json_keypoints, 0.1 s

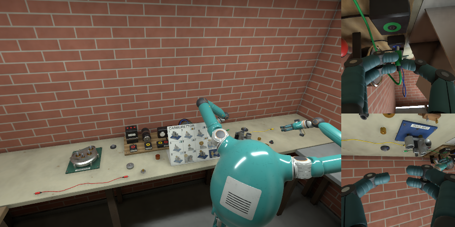R 533 -119 241, 28 75 -59, -92 38 5, 26, tips 0 -22 129, 12 21 130, -12 21 130. L 320 449 111, -63 54 -55, -71 -69 13, 5, tips 0 13 130, 12 -7 131, -12 -10 131. Base. Camera -938 -36 971, 74 49 -46, 56 -83 1
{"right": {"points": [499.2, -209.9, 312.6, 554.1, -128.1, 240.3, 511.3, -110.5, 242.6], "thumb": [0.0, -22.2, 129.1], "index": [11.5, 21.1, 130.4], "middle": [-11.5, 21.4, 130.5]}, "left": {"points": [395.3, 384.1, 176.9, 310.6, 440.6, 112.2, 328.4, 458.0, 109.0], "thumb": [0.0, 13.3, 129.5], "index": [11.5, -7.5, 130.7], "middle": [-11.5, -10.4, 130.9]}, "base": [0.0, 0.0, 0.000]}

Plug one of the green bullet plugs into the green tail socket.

{"right": {"points": [499.3, -210.1, 312.3, 554.2, -128.4, 239.9, 511.5, -110.7, 242.3], "middle": [-11.5, 21.4, 130.2]}, "left": {"points": [397.4, 384.1, 169.8, 316.1, 443.3, 103.5, 330.3, 457.2, 101.5], "thumb": [0.0, 11.0, 127.9], "index": [11.5, -7.1, 130.3], "middle": [-11.5, -6.4, 128.6]}, "base": [0.1, -0.1, 0.000]}
